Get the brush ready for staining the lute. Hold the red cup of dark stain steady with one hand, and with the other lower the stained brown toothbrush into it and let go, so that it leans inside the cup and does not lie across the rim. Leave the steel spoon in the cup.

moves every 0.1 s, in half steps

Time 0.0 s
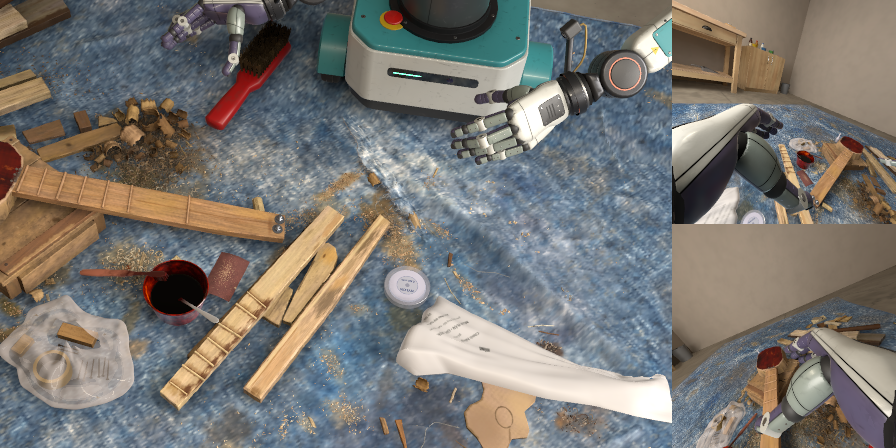C555 R461815554456542421411491545093t515490622i521603619m504605623r487605619l472601598e463742614 L565795507419553526543524587093t515510622i521397619m504395623r487394619l472399598e674740555

hold
R499506502 L499506502e503502490
R501518503e506516506 L499520502e507508477
R501530503e512528510 L501532503502500501500e509516471
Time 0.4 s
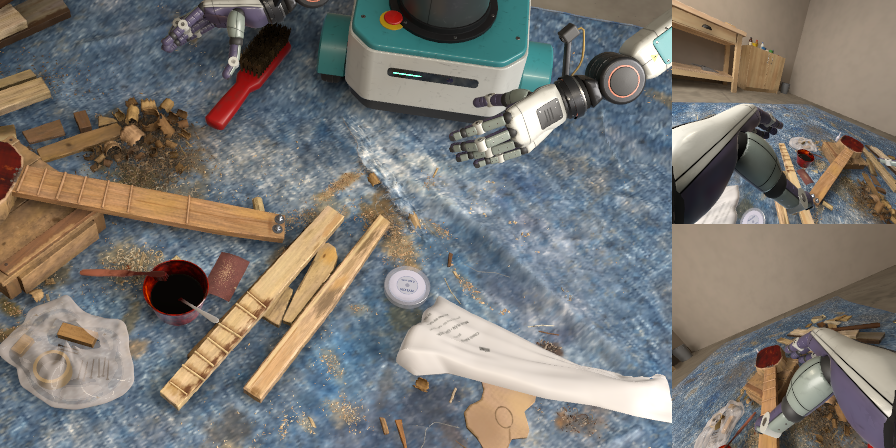C555 R461818554456542421411491545093t515490622i521603619m504605623r487605619l472601598e463744615 L565798507419553526543524587093t515510622i521397619m504395623r487394619l472398598e674740553

R499532502e510528509 L502532501e509520473
R499520497e510520509 L501520498e507512477
R499506496e510508509 L499504497498500499500e504500482
hold
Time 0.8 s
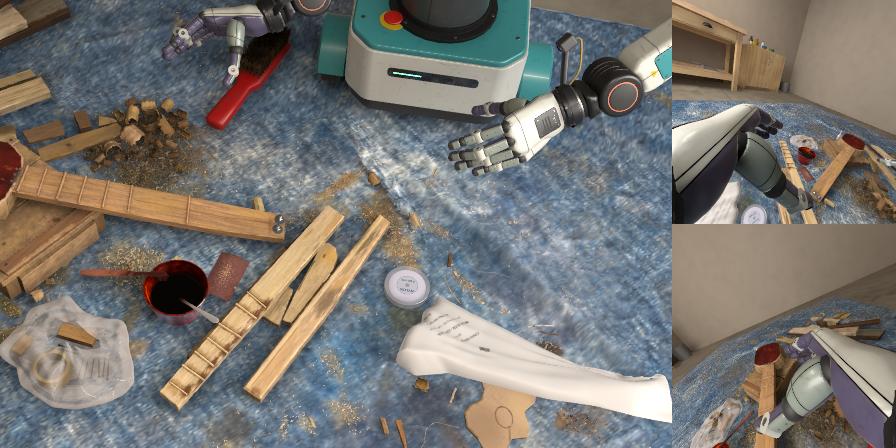C555 R461821553456542421411491545093t515490622i521603619m504605623r487605619l472601598e465748617 L565802507419553526543524587093t515510622i521397619m504395623r487394619l472398598e676743548

L500498500
hold
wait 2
Ri498500500m500490501r500496501
Ri497500500m500468497r500473503l501488505
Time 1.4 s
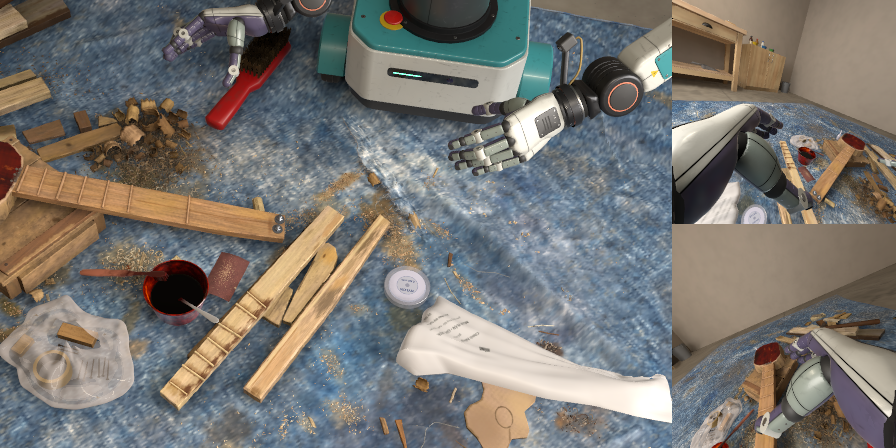C555 R461822554456542421411491545093t515490622i520603619m504600624r487603620l472601599e466748617 L565802507419553526543524587093t515510622i521397619m504395623r487394619l472398598e676743548

Ri495500500m501443480r501445491l504462505
Rm502447469r503437468l508441489
Rm501465472r504453457l509446470
Rm501487484r503479470l507468471
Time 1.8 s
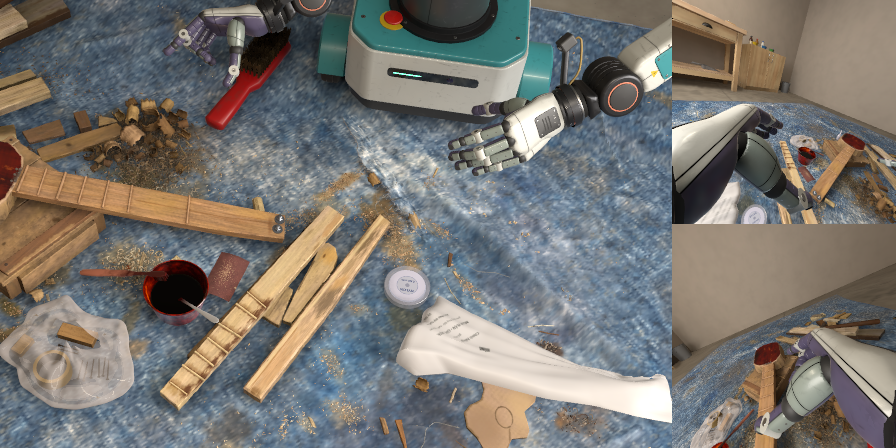C555 R461822554456542421411491545067t515490622i516603619m505541595r491534588l480539585e466748617 L565802507419553526543524587093t515510622i521397619m504395623r487394619l472398598e676743548

Rm501494492l504489483
Rm501497493r500499497l502498495
Rr500499497l502499498
R499500497498500499500m500499497l501499497
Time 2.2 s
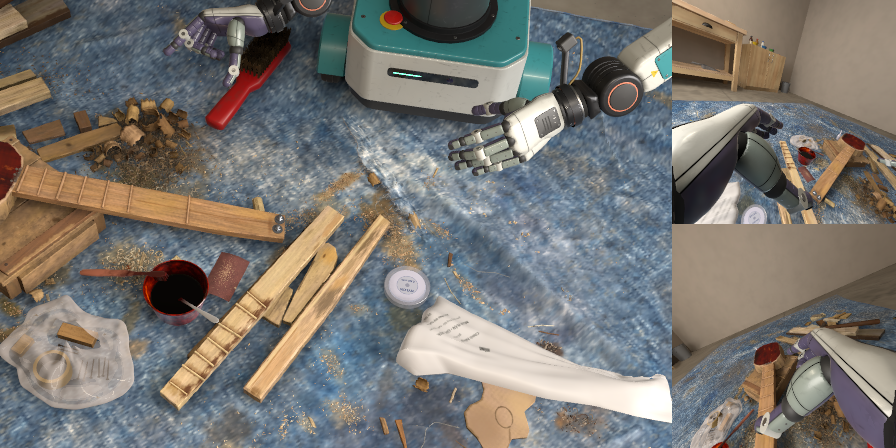C555 R461822553456542421411491545065t515490622i516603619m507537587r491532581l481533575e466748617 L565802507419553526543524587093t515510622i521397619m504395623r487394619l472398598e676743548

R497502495493502496500r500499497
R494504494490506493500
R490506491485510489500r500500498l501500498
R488508486480510485500e497506489
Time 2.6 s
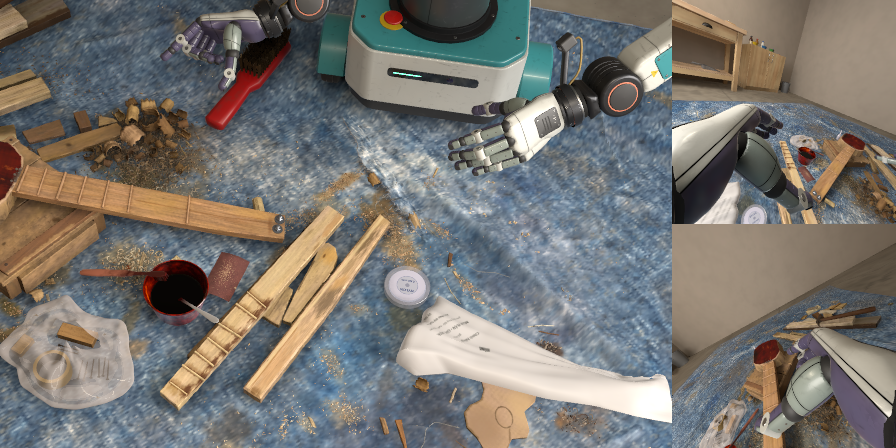C555 R459823551454537419413502550065t515490622i516603619m506537587r491531579l481532572e466749616 L565802507419553526543524587093t515510622i521397619m504395623r487394619l472398598e676743548

R485510482474512481500e494506486
R481512479471516478500l501500499e496508486
R480514477466520476500e500510485
R478516476460524473500e499510483
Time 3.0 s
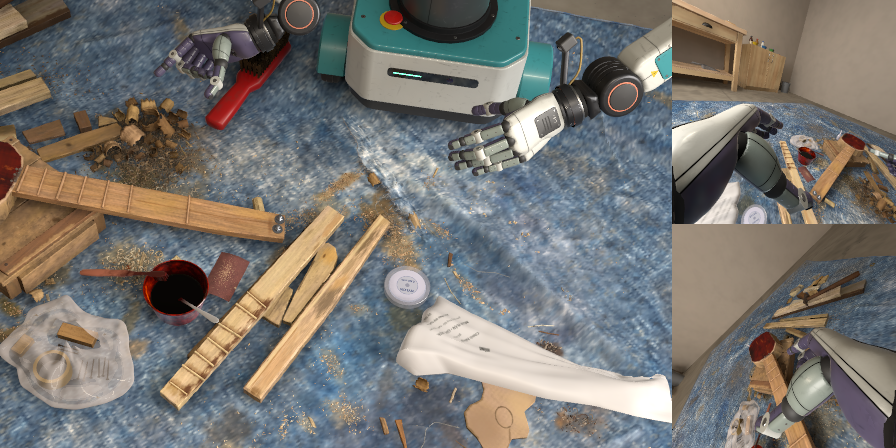C555 R454825547449525418423529557065t515490622i516603619m506537587r491531578l481532571e466750613 L565802507419553526543524587093t515510622i521397619m504395623r487394619l472398598e676743548

R475518473457528470500e498510480
R474520471453530468500e498510480
R474520471450534467500e498512479
R474522471446536464500e497510476
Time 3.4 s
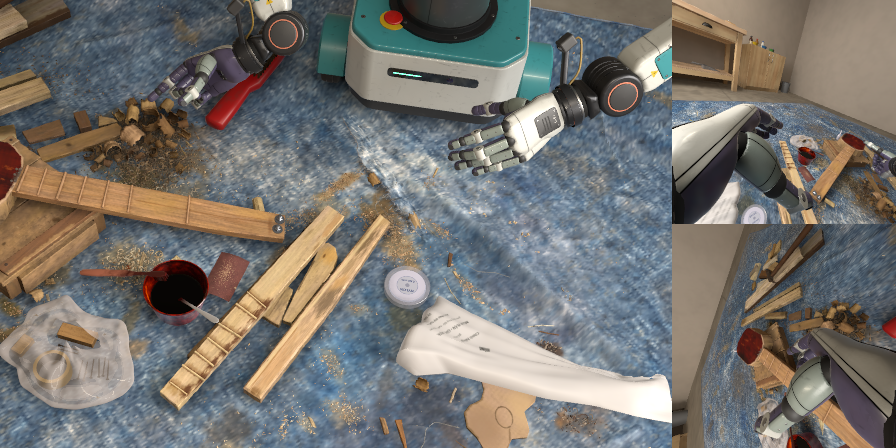C555 R448829541434510426449567554065t515490622i516603619m506537587r491531578l481532571e465753608 L565802507419553526543524587093t515510622i521397619m504395623r487394619l472398598e676743548

R475524467443540463500e497510476
R477524465441544460500e498510474
R479526466439548460500e498510474
R481524462438552459500e497510472
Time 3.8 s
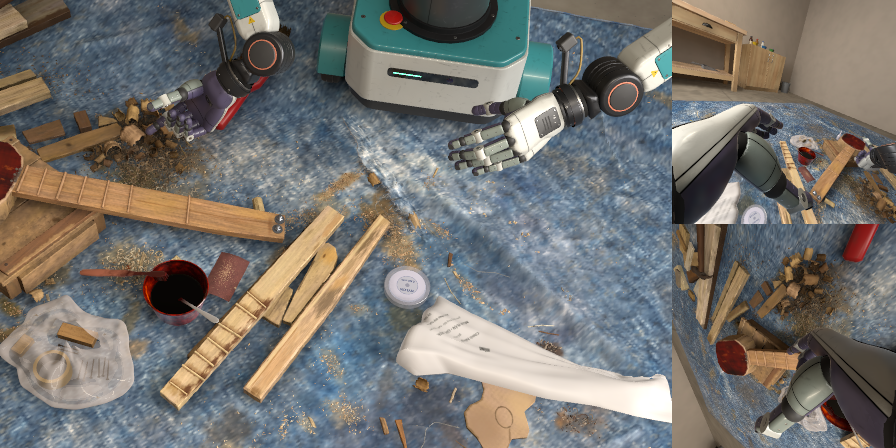C555 R442835534413503450489596526065t515490622i516603619m506537587r491531578l481532571e465756603 L565802507419553526543524587093t515510622i521397619m504395623r487394619l472398598e676743548

R485526462438554457500e497510472
R489526456436556456500e497508472
R494524454436558456500e497508472
R499522451438558457500e495506471
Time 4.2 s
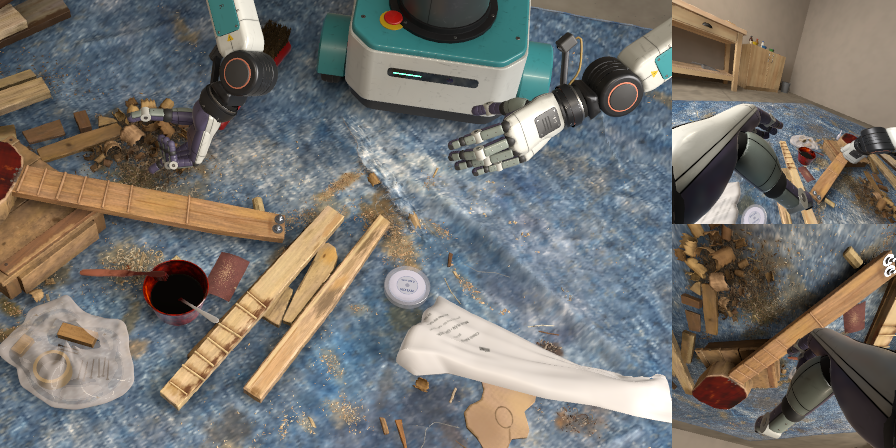C555 R440841525403519487522594475065t515490622i516603619m506537587r491531578l481532571e465758596 L565802507419553526543524587093t515510622i521397619m504395623r487394619l472398598e676743548

R503518446441558456500e495506471
R506514441441560456500e497504472
R511510440445560455500e497504472
R512506437447558456500e496504473
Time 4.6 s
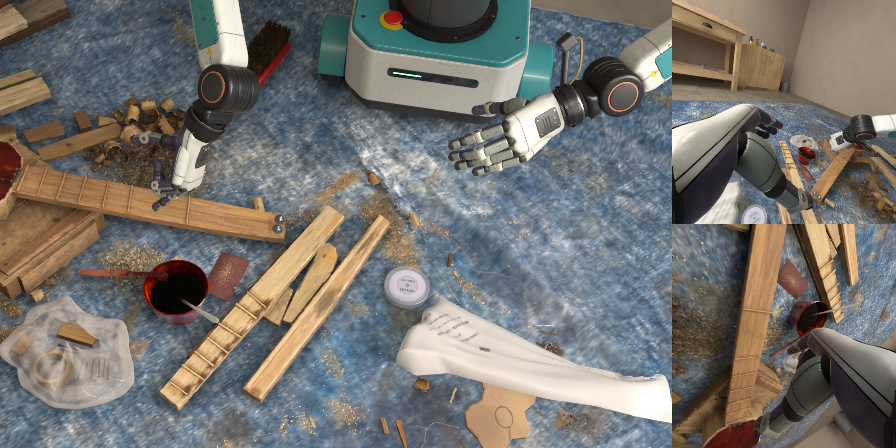C555 R442845513415551515526564428065t515490622i516603619m506537587r491531578l481532571e464759590 L565802507419553526543524587093t515510622i521397619m504395623r487394619l472398598e676743548

R513502435449556456500e497504476
R512494437453552458500e497502478
R514490437457550459500e497500478
R511488439462546462500e497500478
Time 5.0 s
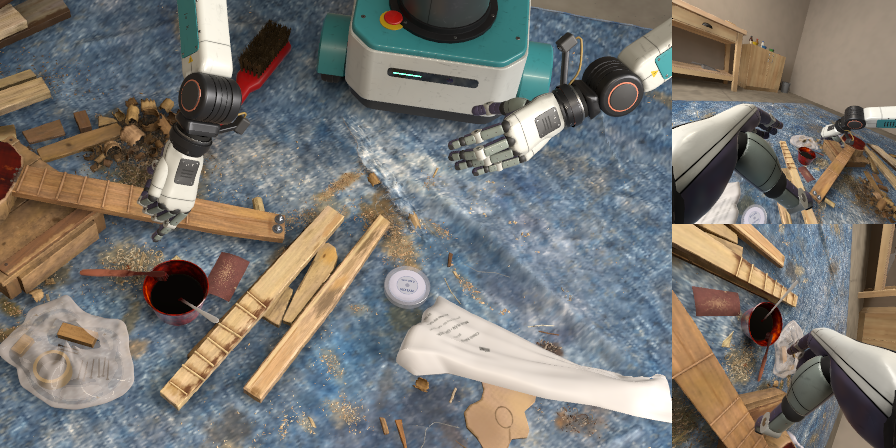C555 R446846499444581521506528404065t515490622i516603619m506537587r491531578l481532571e464760584 L565802507419553526543524587093t515510622i521397619m504395623r487394619l472398598e676743548

R510484442465542466500e498502480
R508482448469538467500e499500485
R506482454472532470500e498500487
R507482458476528476500e498500487
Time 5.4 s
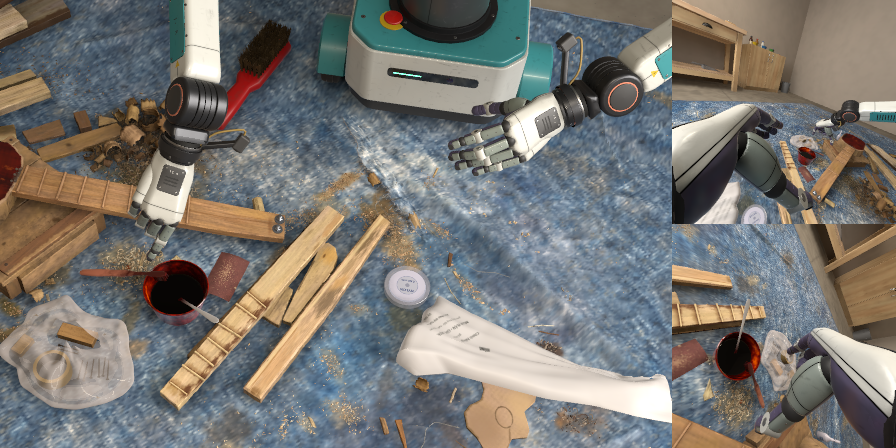C555 R449843487470595512483508402065t515490622i516603619m506537587r491531578l481532571e464760580 L565802507419553526543524587093t515510622i521397619m504395623r487394619l472398598e676743548

R505484466481524479500e499500489
R502486475487518483500e500500494
R502490482489512488500e499500496
R501494490494506494500
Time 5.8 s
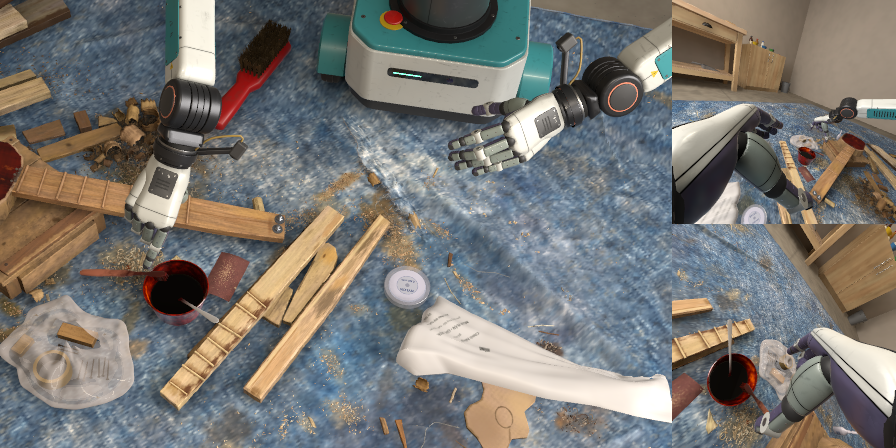C555 R450840482483598506471501404065t515490622i516603619m506537587r491531578l481532571e463760578 L565802507419553526543524587093t515510622i521397619m504395623r487394619l472398598e676743548

R501498496
hold
hold
hold
R499510502t500503500i499497501
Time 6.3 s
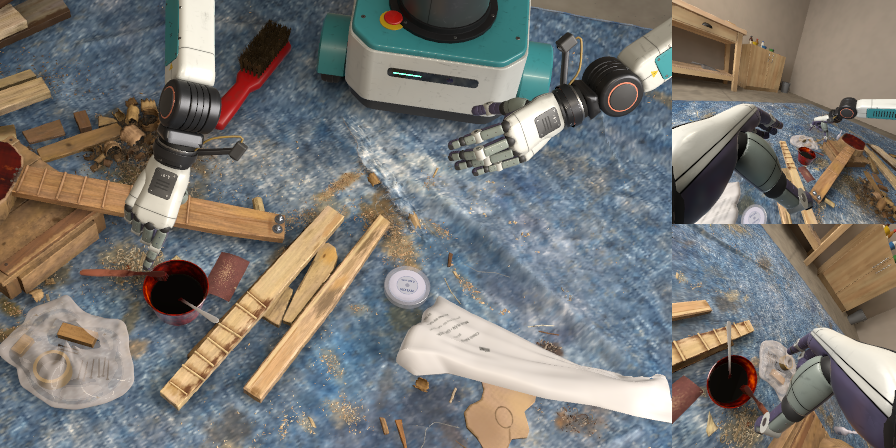C555 R450840482483598506471501404065t515490622i516603619m506537587r491531578l481532571e463760578 L565802507419553526543524587093t515510622i521397619m504395623r487394619l472398598e676743548

R497520501t500507500i499494502
R497524501t500510500i499492502
R497524501t500511500i500490502
R497524501t500510497i500490498
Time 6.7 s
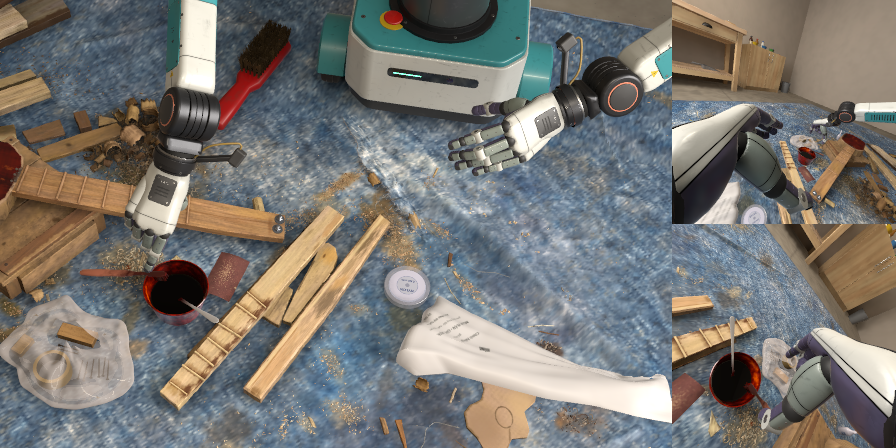C555 R450845482483598506471501404051t515500622i515595621m506537587r491531578l481532571e465762577 L565802507419553526543524587093t515510622i521397619m504395623r487394619l472398598e676743548

R498524499t500511490i500491494
R500526500t500510487i500491489
R497526501t501509488i501491486
R497524503t501509492i501490490
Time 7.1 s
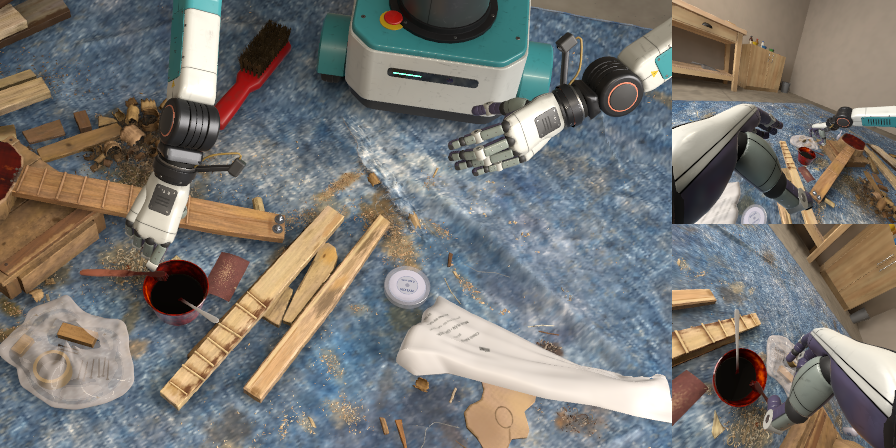C555 R449851482483598506471501404031t516513610i515582611m506537587r491531578l481532571e468763574 L565802507419553526543524587093t515510622i521397619m504395623r487394619l472398598e676743548

R497524501t501509494i501490494
R498524499t501510496i501490498
R498524499t500504499i500498499r500500499
R499524502t501512497i502490496m500499497r500499497l501500497
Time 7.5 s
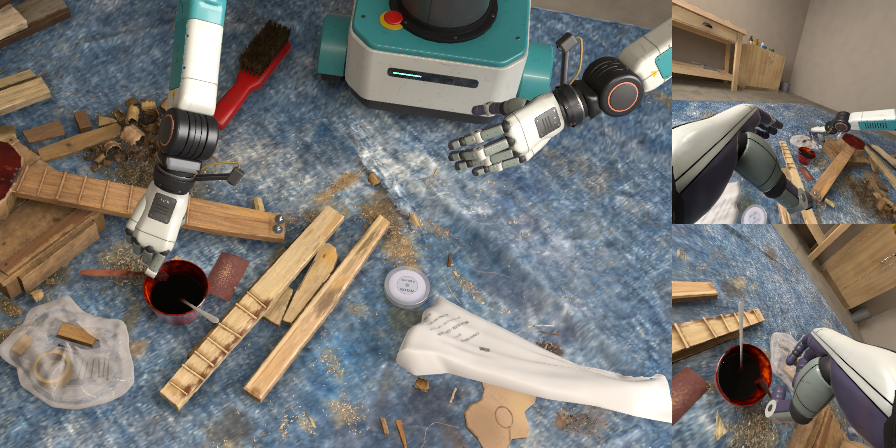C555 R449857482483598506471501404015t517523604i517571605m506536586r491531578l481532571e470765571 L565802507419553526543524587093t515510622i521397619m504395623r487394619l472398598e676743548

R499522502t500501500i500498500m500500501r500500499l501500500
R498512499t500502500i500497501m500500501
Rt500501499i500496499m500500501l501500501
Rt501512495i502486494m500499496r500499496l501500497
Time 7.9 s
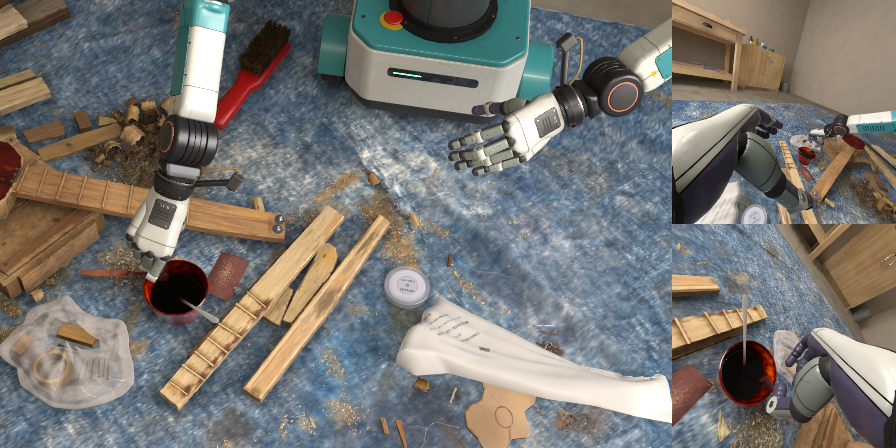C555 R448860482483598506471501404009t517527604i518567605m506536587r492531578l482532570e472765569 L565802507419553526543524587093t515510622i521397619m504395623r487394619l472398598e676743548

Rt501500500i500501500m500501500r500500501l500500501
R499502502m500501501r500500501
R495514503t500493503l500501502
R493528502
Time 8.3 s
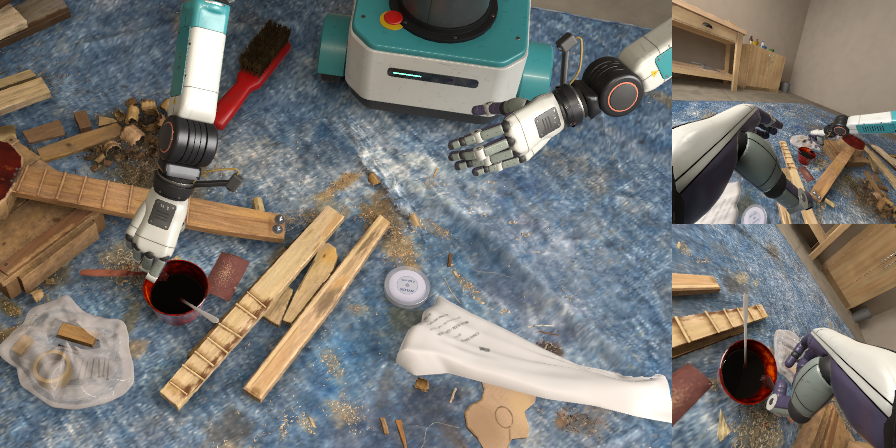C555 R448861482483598506471501404009t518528604i518567605m506537586r492531578l481532571e472765568 L565802507419553526543524587093t515510622i521397619m504395623r487394619l472398598e676743548

R493534502
R491532501498500499500
R493530502
R495526503
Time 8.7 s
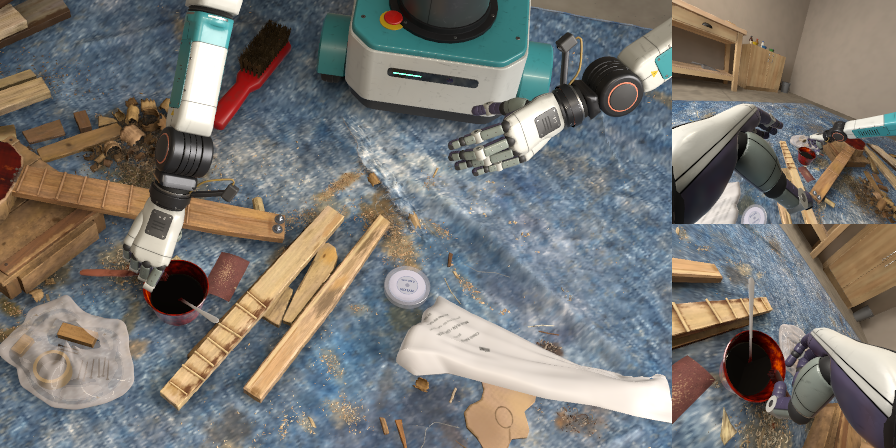C555 R446869483484599505471500404010t518527604i518568605m506537586r492531578l481533570e476766562 L565802507419553526543524587093t515510622i521397619m504395623r487394619l472398598e676743548

R497522501
R497520501
R498510499
R500502500
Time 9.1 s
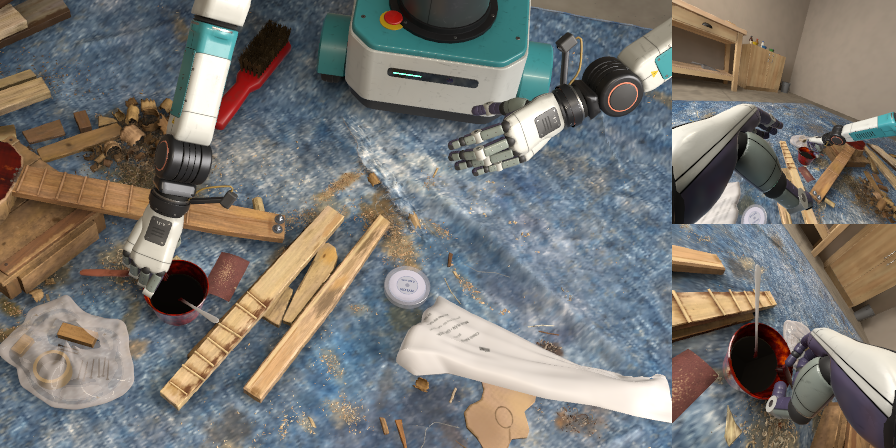C555 R446873483484599505471500404010t518527604i518568605m506537586r492531578l481533570e478767557 L565802507419553526543524587093t515510622i521397619m504395623r487394619l472398598e676743548

hold
Rt500502500i500499500
Rt500505500i501496500
hold
Ri500496500
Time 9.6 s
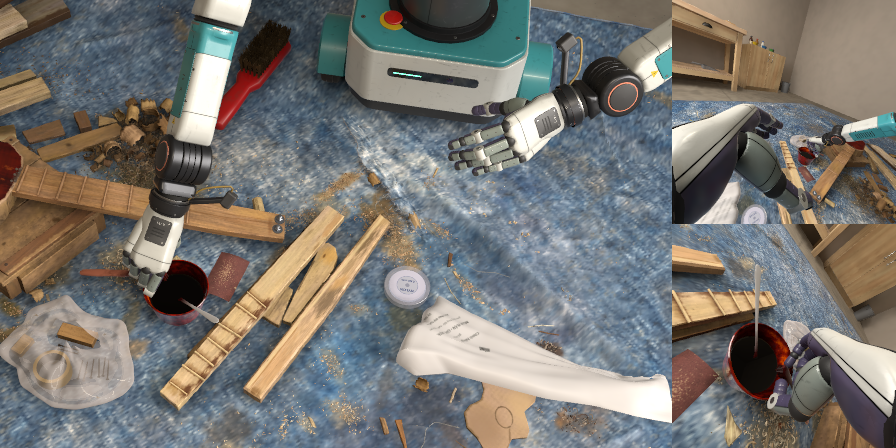C555 R446873483483598505471500404004t518531604i519565605m506537586r492531578l481533570e478767557 L565802507419553526543524587093t515510622i521397619m504395623r487394619l472398598e676743548

Rt500502500i500495500
Ri500495499
Rt500502500i501495499
Rt500503500i501495499
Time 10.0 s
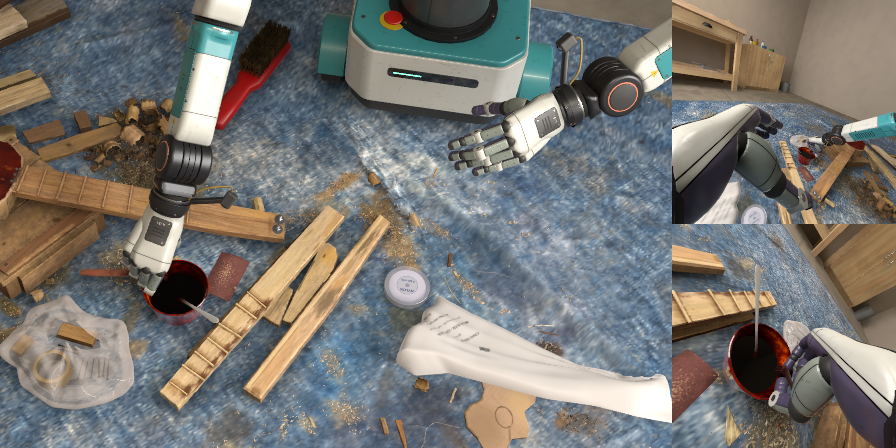C555 R446873483483599505471500404000t518533604i519559604m506537586r492531578l481533570e478767557 L565802507419553526543524587093t515510622i521397619m504395623r487394619l472398598e676743548

Rt500503500i501495499
Ri500499500
Rt500503497i500497497m500499499r500500498l501500499
Rt501507495i501493495m500498496r500499496l501499497
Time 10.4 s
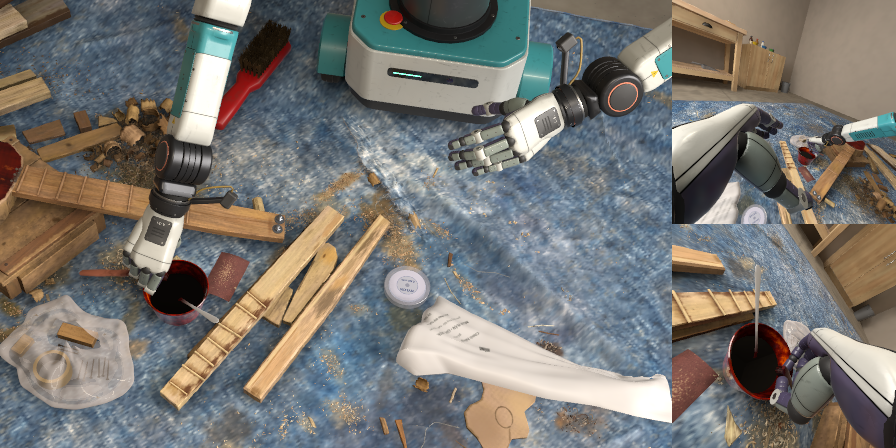C555 R446873483483599505471500404000t518535604i519558604m506536586r492531577l482533570e478767557 L565802507419553526543524587093t515510622i521397619m504395623r487394619l472398598e676743548

Rt501510494i502490493l502499496
Rm500498496r500499496l502499496
Rt501510495i502489494m500498496r500499496l502500496
Rm500498496r500499496l501499496
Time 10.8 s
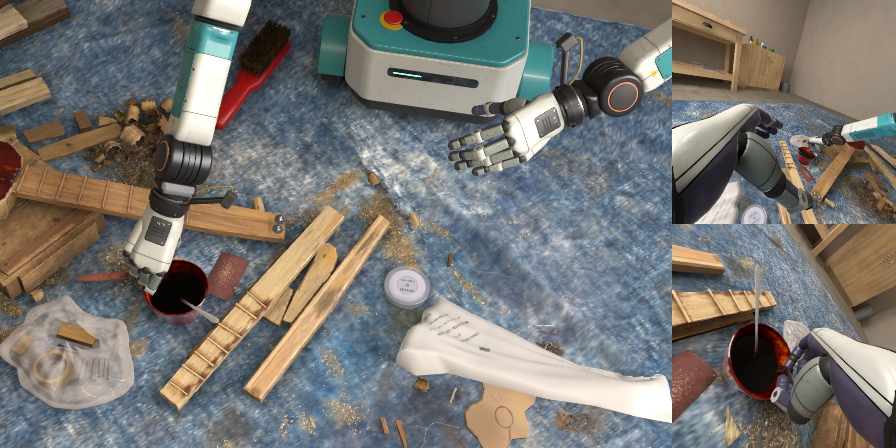C555 R446873483483598505471500404000t518537604i520556603m507534581r492530573l483531564e478767557 L565802507419553526543524587093t515510622i521397619m504395623r487394619l472398598e676743548

Rm500499496r500499496l501499496
Rt501510494m500499496r500499496l501499496
Rm500499496r500499496l501500496 Li499500500m500505501r500501500
Rm500499496r500499496 Li497500500m500526499r500518503l500506503
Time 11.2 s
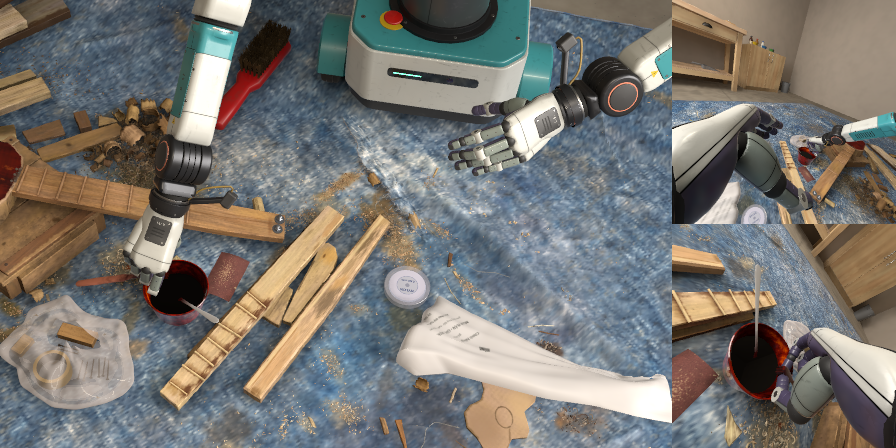C555 R446873483483598505471500404000t518537604i521556603m507532576r492529569l484530559e478767557 L565802507419553526543524587093t515510622i521397619m504398623r487395620l472399598e676743548

Rm500499496r500499496l500500498 Li496500500m501554484r501548496l501526507
Li495500500m502559468r502563476l507555495
Rm500500497r500500497l500500499 Lm502542466r503553462l509559475
Lr503529463l508542467
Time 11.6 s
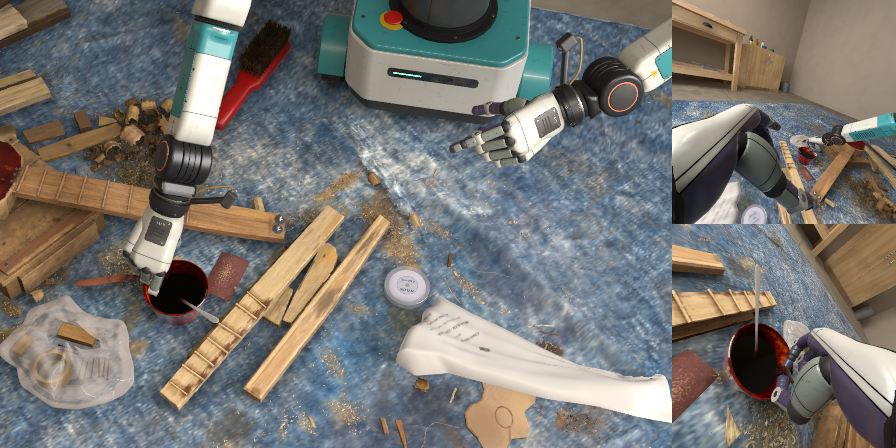C555 R446873483483598505471500404000t518537604i521556603m507532572r492528566l483530557e478767557 L565802507419553526543524587066t515510622i516397619m506461593r490463594l478458590e676743548

Lm501505490r501510482l504516476
Rm500501498r500501498 Lr501502495l503504489
R500496500 Lt500498500i500501501r500501495l502502495
R503484503 Lt500495500i500504501
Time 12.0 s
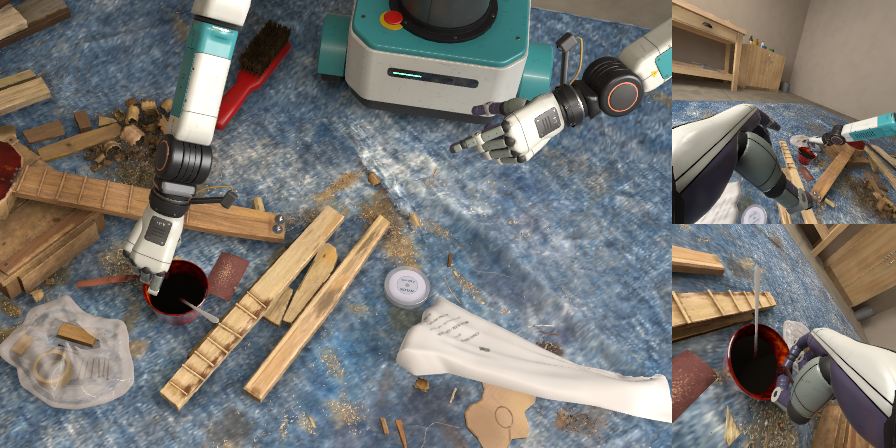C555 R446873483483598505471500404000t518537604i521556603m507533570r492529565l483531557e478767557 L565802507419553526543524587064t515509622i515397619m506463587r491468581l482467571e676743548

R504470508 Lt500491500i500507502
R506462508 Lt500490500i500510503
R508456507 Lt500490499
R515450505499502496500 Lt500489493i500507500
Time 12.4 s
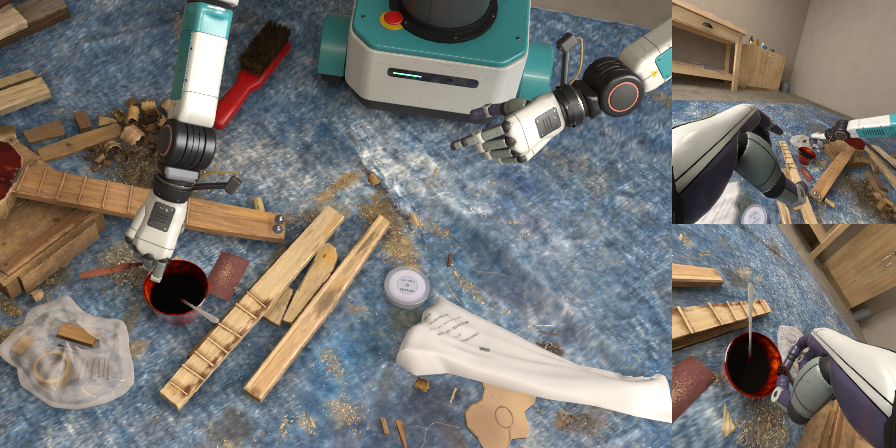C555 R448864484484599505471500404000t518537604i521556603m507533570r492529565l483531557e474766568 L565802507419553525543524587047t515497622i515407622m506463587r491468579l482468570e676743548

R520444502499506491500 Lt500489488i500508493
R528432498496512486500 Lt500491487i500510488
R535420495495516482500t502510493r499500498e475484545 Lt501491490i501510485
R538416493494516479500 Lt501491493i501510489
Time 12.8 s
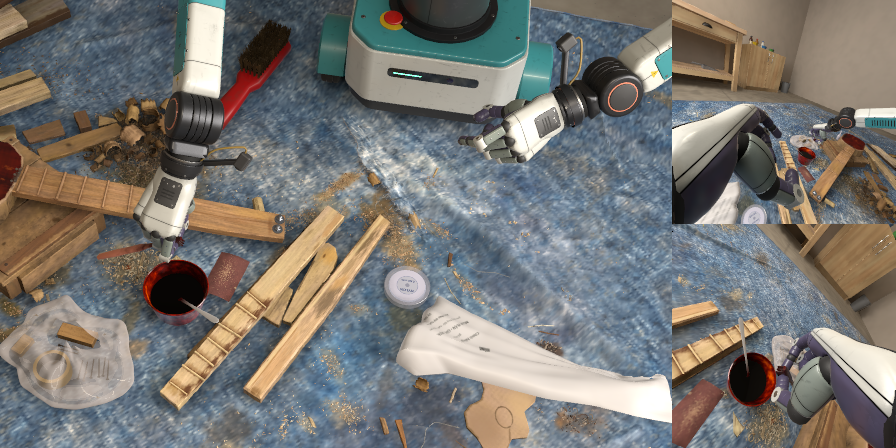C555 R455848484495600503462501408000t518537604i521556603m507533570r492529564l483531557e469764578 L565802507419553526543524587028t516484608i516420609m506463587r491468579l482468570e676743548

R542416494494514479500 Lt501490495i501510494
R544420493494514479500 Lt501490497i501510498
R546428494495516482500 Lt501496499i501506500
R546444494495516482500 Lt500497500i500502500
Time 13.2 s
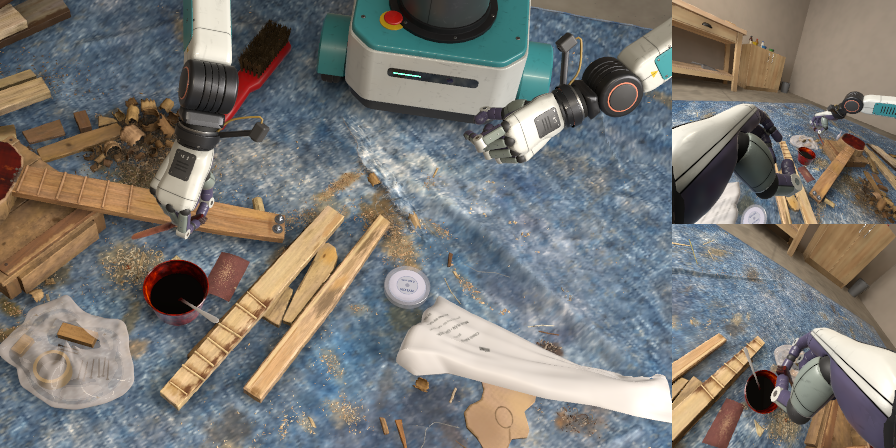C555 R466831482510599498451503413000t518537604i521556603m507533570r492529564l483531557e468762585 L565802507419553526543524587013t517475604i517430606m506463587r491468579l482468570e676743547

R542460494494516479500 Lt500495499i501506498m500501498r500501498l500500499
R539472496493518475500 Lt500502500i500502500m500501500r500501499l500499501
R539478498493520475500 Lt500499500i500501500
R540482498492522472500 Lt501495498i501507497m500501499r500501498l501500500
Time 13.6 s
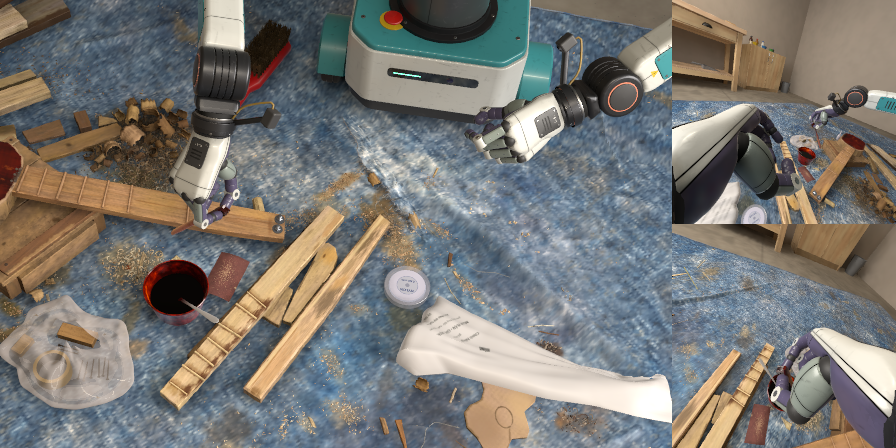C555 R475825481528596490440509420000t518537604i521556603m507533570r492529564l483531557e473765587 L565802507419553526543524587010t517474604i518432605m506464587r491469579l482468570e676743548

R540484498492522472500 L500500500t500499500i500499500m500499500r500500499l500500501
R542488499492522472500 Lm500499500
R547490498491522474500 Lt500503501
R546492500491522474500
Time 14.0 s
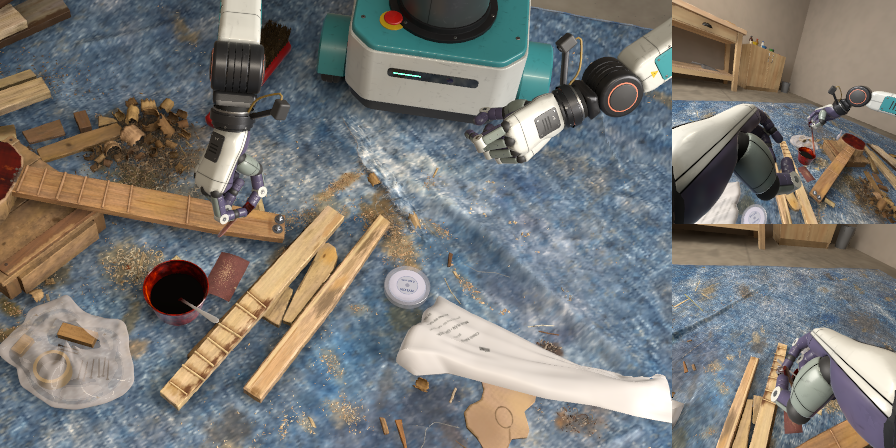C555 R486822481544587478430518431000t518537604i521556603m507533570r492529564l483531557e482768591 L565802507419553526543524587010t517473604i518432605m507463587r491469578l482468570e676743548

R546492500492522472500 L501500498500498500500
R547492498492522472500e546510513 L499512491500488500500
R549492503492522472500e550510516 L499524485501478498500
R548492501492522472500t502510493e552510515 L498532479501470496500
